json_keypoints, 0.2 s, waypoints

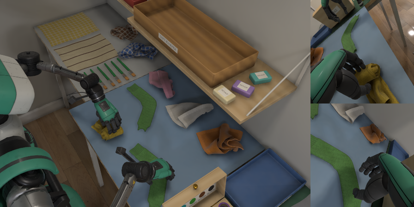R 463 -326 83, 0 0 -100, 99 11 0, 42, tips 15 18 124, 21 75 125, 4 76 125, -13 76 122, -27 78 109. L 436 10 45, 0 -1 -100, -10 99 -1, 38, tips 15 -20 124, 21 -73 125, 4 -74 125, -13 -74 122, -28 -76 109. Base. Camera 144 -751 1092, 39 54 -75, 82 -58 1
{"right": {"points": [462.5, -325.2, 203.3, 431.7, -329.2, 83.3, 493.8, -322.2, 83.4], "thumb": [15.1, 17.8, 124.4], "index": [21.1, 75.1, 125.2], "middle": [4.1, 75.6, 125.0], "ring": [-12.8, 75.8, 121.8], "little": [-27.5, 77.8, 109.2]}, "left": {"points": [435.1, 11.5, 165.3, 432.5, 38.9, 44.9, 438.6, -19.2, 45.7], "thumb": [14.8, -20.2, 124.0], "index": [21.4, -73.4, 125.3], "middle": [4.5, -73.7, 125.1], "ring": [-13.0, -74.1, 121.7], "little": [-27.6, -75.8, 109.3]}, "base": [0.0, 0.0, 0.000]}

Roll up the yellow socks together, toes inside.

{"right": {"points": [462.5, -325.2, 203.3, 431.6, -329.1, 83.3, 493.8, -322.2, 83.3], "thumb": [15.4, 18.4, 124.4], "index": [21.1, 75.8, 125.2], "middle": [4.1, 75.5, 125.0], "ring": [-12.9, 75.6, 121.8], "little": [-27.5, 77.6, 109.2]}, "left": {"points": [437.4, -8.0, 168.0, 433.5, 34.6, 52.7, 439.0, -18.6, 45.5], "thumb": [15.8, -25.2, 124.0], "index": [20.4, -71.4, 125.3], "middle": [4.5, -72.7, 125.1], "ring": [-12.0, -68.1, 121.7], "little": [-27.6, -70.8, 109.3]}}
